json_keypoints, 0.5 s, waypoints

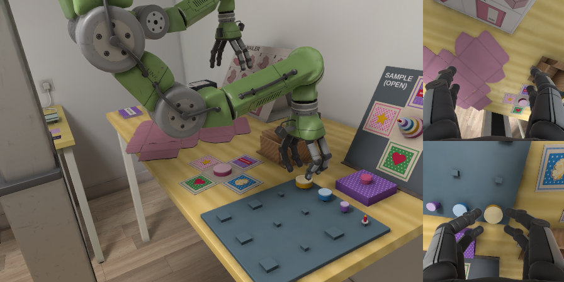R 470 -225 65, 0 0 -100, -14 99 0, 40, tips 19 -28 147, 18 28 146, -18 28 146, -18 -28 146. L 575 272 249, 0 0 -100, 31 -95 0, 126, tips 18 74 147, 18 -74 147, -18 -74 147, -18 74 147. Base. Camera -49 -779 476, 40 83 -39, 87 -48 -10
{"right": {"points": [469.9, -225.7, 184.7, 474.3, -254.8, 64.6, 466.1, -195.7, 64.8], "thumb": [18.8, -28.0, 146.5], "index": [18.4, 27.7, 146.4], "middle": [-18.4, 27.6, 146.4], "ring": [-18.4, -27.6, 146.3]}, "left": {"points": [575.2, 271.6, 369.2, 597.9, 202.3, 249.1, 552.9, 341.3, 249.3], "thumb": [18.4, 74.0, 146.6], "index": [18.4, -74.1, 146.5], "middle": [-18.4, -74.1, 146.5], "ring": [-18.4, 74.1, 146.5]}, "base": [0.0, 0.0, 0.000]}

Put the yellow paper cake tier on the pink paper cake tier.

{"right": {"points": [471.0, -225.2, 154.8, 475.4, -254.4, 34.7, 467.2, -195.2, 34.9], "index": [18.4, 28.0, 146.5], "middle": [-18.4, 27.9, 146.4], "ring": [-18.4, -27.9, 146.4]}, "left": {"points": [575.3, 271.7, 369.2, 597.9, 202.4, 249.1, 552.9, 341.4, 249.3]}}
